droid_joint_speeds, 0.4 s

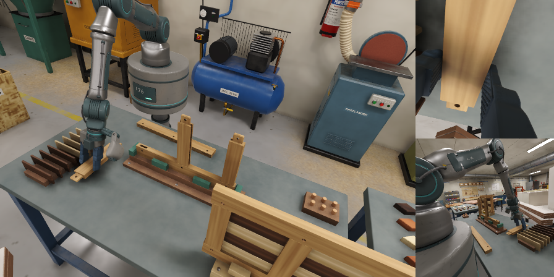R joints -11 59 94 -17 13 29, 659 106 801, 26 -2 -97, 3 100 -1, 49. Torso joints 255. Base. Camera 1137 716 1535, -74 -24 -63, -39 92 10

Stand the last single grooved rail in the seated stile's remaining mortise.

[-0.15, -0.11, 0.03, -0.46, 0.33, -0.02, 0.55, 0.000, 0.000, 0.000, 0.000]
